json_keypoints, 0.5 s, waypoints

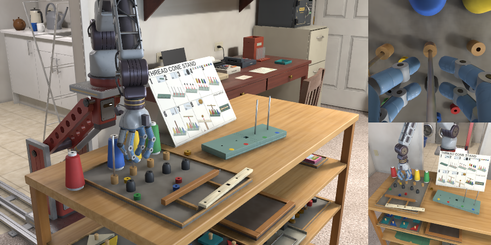R 684 -310 79, 0 0 -100, 2 100 0, 22, tips 18 -19 147, 18 19 147, -18 20 146, -18 -20 146. Base. Camera 1521 -1093 564, -61 73 -32, 77 64 0
{"arm": {"points": [683.6, -309.6, 199.1, 683.3, -330.7, 79.1, 684.2, -288.6, 79.1], "thumb": [18.4, -18.9, 146.8], "index": [18.4, 19.2, 146.6], "middle": [-18.4, 19.6, 146.3], "ring": [-18.4, -19.6, 146.2]}, "base": [0.0, 0.0, 0.000]}

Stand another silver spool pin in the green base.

{"arm": {"points": [682.9, -308.7, 199.2, 682.9, -320.3, 79.2, 683.4, -297.1, 79.2], "thumb": [18.4, -8.7, 146.8], "index": [18.4, 9.6, 146.7], "middle": [-18.4, 11.8, 146.3], "ring": [-18.4, -11.8, 146.3]}, "base": [-0.2, 0.0, 0.000]}
